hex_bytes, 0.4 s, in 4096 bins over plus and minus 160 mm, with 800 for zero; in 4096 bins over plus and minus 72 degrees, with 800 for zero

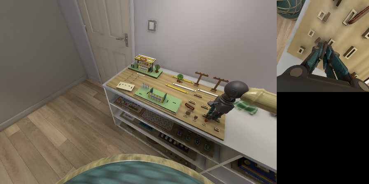R 471 575 374, 0 100 0, 26 0 97, 13. Base. Head 9 44. Camera 629, 0 69 72, 100 0 0

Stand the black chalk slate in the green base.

7FA803805800800800FFF800800800800800
